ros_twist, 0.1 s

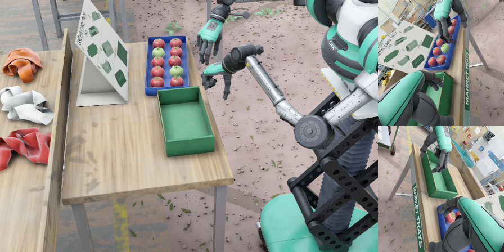R 411 -377 108, 10 -1 -99, 64 77 6, 66, tips 15 7 124, 24 87 125, 6 87 125, -10 40 66, -22 39 60. L 434 -144 106, 9 1 -100, -56 83 -4, 66, tips 15 -7 124, 24 -87 125, 6 -87 125, -10 -40 66, -21 -39 59. Base. Camera 729 1179 1003, -11 -78 -61, -99 16 -2

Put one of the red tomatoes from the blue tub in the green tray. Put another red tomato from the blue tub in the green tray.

right_twist: {linear: {x: -0.001, y: 0.004, z: 0.002}, angular: {x: 0.00, y: 0.00, z: 0.00}}
right_gripper: {position: 0.066}
right_thumb: {thumb_x: 0.000, thumb_y: 0.000, thumb_z: 0.000}
right_index: {index_x: 0.000, index_y: 0.000, index_z: 0.000}
right_middle: {middle_x: 0.000, middle_y: 0.000, middle_z: 0.000}
right_ring: {ring_x: 0.000, ring_y: 0.000, ring_z: 0.000}
right_little: {little_x: 0.000, little_y: 0.000, little_z: 0.000}
left_twist: {linear: {x: -0.002, y: 0.003, z: 0.001}, angular: {x: 0.00, y: 0.00, z: 0.00}}
left_gripper: {position: 0.066}
left_thumb: {thumb_x: 0.000, thumb_y: 0.000, thumb_z: 0.000}
left_index: {index_x: 0.000, index_y: 0.000, index_z: 0.000}
left_middle: {middle_x: 0.000, middle_y: 0.000, middle_z: 0.000}
left_ring: {ring_x: 0.000, ring_y: 0.000, ring_z: 0.000}
left_little: {little_x: 0.000, little_y: 0.000, little_z: 0.000}
cmd_vel: {linear: {x: 0.050, y: -0.090}, angular: {z: 0.00}}
